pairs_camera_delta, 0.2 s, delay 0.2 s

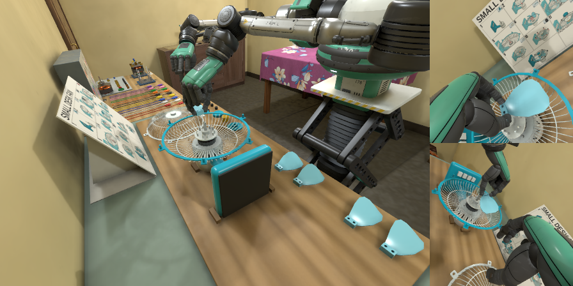R -93 -223 712, 4 94 34, -19 35 -92, 56, tips 16 11 125, 24 82 126, 6 82 125, -10 41 66, -21 39 60. L -43 -94 548, 7 83 56, 88 -31 36, 8, tips 15 -31 124, 15 -63 125, 7 -45 63, -10 -43 56, -22 -42 50. Base. Camera 1246, -9 -82 -57

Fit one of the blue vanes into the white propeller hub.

R: position x=+1 y=+0 z=-1 grip=+1 index index_x=+0 index_y=-1 index_z=+0 middle middle_x=+0 middle_y=+0 middle_z=+0 ring ring_x=+0 ring_y=+0 ring_z=+0 little little_x=+0 little_y=+0 little_z=+0 | L: position x=-1 y=+27 z=+20 rotation rx=-0.7 ry=-4.7 rz=-2.8 grip=-8 thumb thumb_x=+1 thumb_y=-13 thumb_z=-4 index index_x=+2 index_y=+13 index_z=-4 middle middle_x=+0 middle_y=+0 middle_z=+0 ring ring_x=+0 ring_y=+0 ring_z=+0 little little_x=+0 little_y=+0 little_z=+0 | base forward=+0 left=+0 turn_left=+0.0
